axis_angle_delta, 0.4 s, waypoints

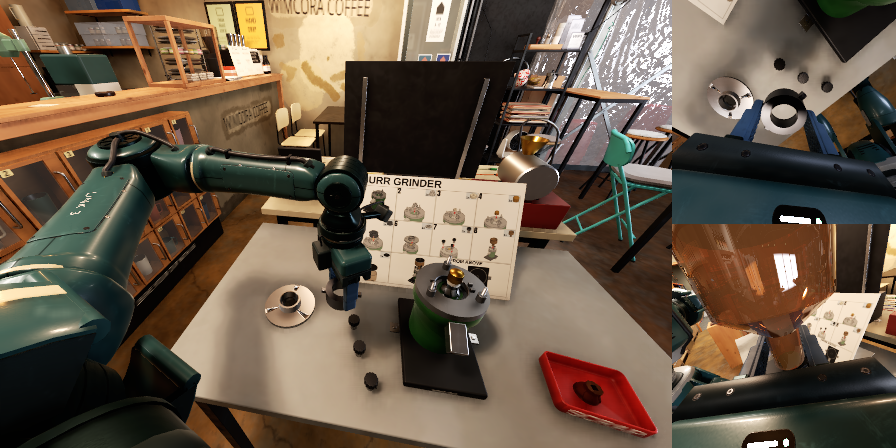R 478 -301 313, 17 98 1, 98 -17 0, 42. L 367 173 176, 1 0 -100, -63 -77 0, 57. Base. Head 29 35. Camera 107 42 521, 72 39 -57, 48 -88 0

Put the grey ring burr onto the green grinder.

right position: 0.0 0.0 0.0; rotation: 0.71 -0.71 -0.03 0.1; gripper: 3.2
left position: 4.1 -5.9 6.6; rotation: 0.09 0.06 0.99 1.5; gripper: 4.8
base: 0.0 0.0 0.0
head: -0.1 -0.1
